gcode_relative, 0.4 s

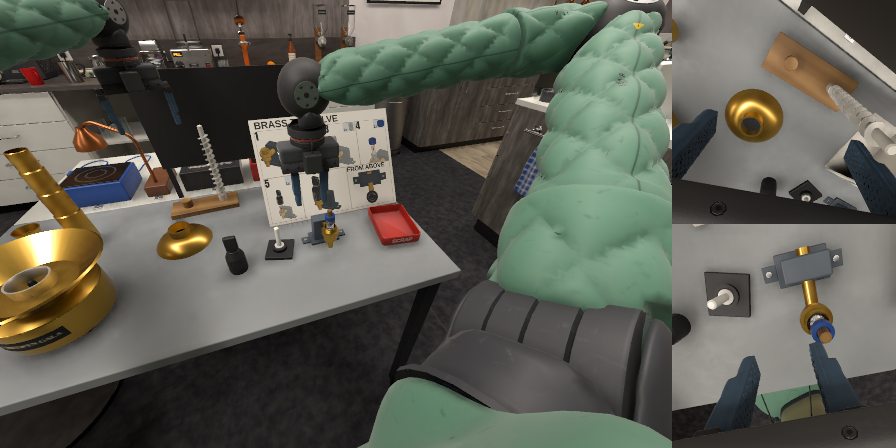R 511 -310 182, 0 1 -100, -36 -93 -1, 44. L 900 -112 282, 0 0 -100, 0 -100 0, 110. Camera 127 -59 476, 60 -50 -63, -64 -77 0

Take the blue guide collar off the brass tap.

T1 G91 G1 X-14.0 Y-28.8 Z-40.2
T2 G91 G1 X0.1 Y0.2 Z-0.1
